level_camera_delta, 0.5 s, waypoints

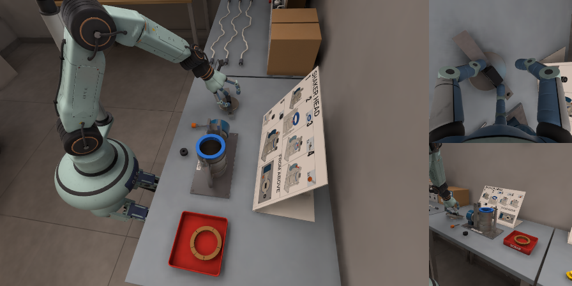R 7 678 734, 54 84 4, 48 -27 -84, 59, tips 0 -37 146, 33 19 146, -32 19 147. Camera 731, -8 81 58, 100 9 0

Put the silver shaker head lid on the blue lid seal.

R501502499500500500490t500504500i496498500m504497500
